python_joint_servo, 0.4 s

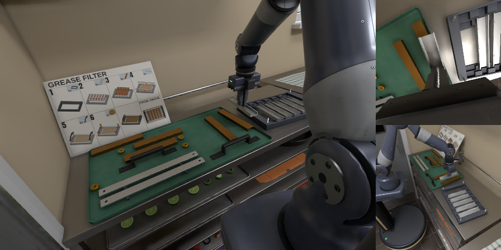R joints 7 39 82 2 56 -18, 548 -51 95, 5 2 -100, 18 -98 -1, 7. Torso joints 532. Base. Camera -65 244 417, 85 -9 -52, -17 -98 -10
arm.servo_j([0.116, 0.686, 1.429, 0.027, 0.979, -0.308])
arm.gripper.move(0.007)
torso.move(0.532)
base.move(0.000, 0.000, 0.000)

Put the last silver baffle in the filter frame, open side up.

arm.servo_j([0.271, 0.793, 1.301, 0.033, 0.989, -0.453])
arm.gripper.move(0.011)
